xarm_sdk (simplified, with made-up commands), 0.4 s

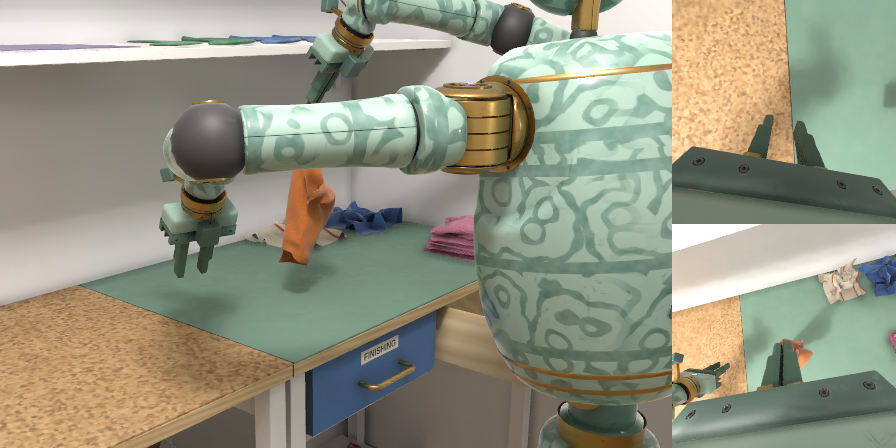R 551 109 1185, 60 11 -79, 19 -98 0, 2. L 530 383 924, 42 -4 -91, -8 -100 1, 30. Base. Camera -603 995 1312, 75 -61 -24, -63 -78 0
right.set_servo_cartesian([550.8, 109.1, 1185.4, 179.9, -38.0, 10.8])
right.set_gripper_position(15)
left.set_servo_cartesian([529.6, 383.0, 924.1, 179.5, -25.0, -4.5])
left.set_gripper_position(232)
base.move(0.0, 0.0, 0.0)

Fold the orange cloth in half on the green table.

right.set_servo_cartesian([550.8, 109.1, 1185.5, 180.0, -38.0, 10.7])
right.set_gripper_position(0)
left.set_servo_cartesian([529.6, 382.9, 924.1, 179.5, -25.0, -4.5])
base.move(-0.1, 0.0, 0.0)
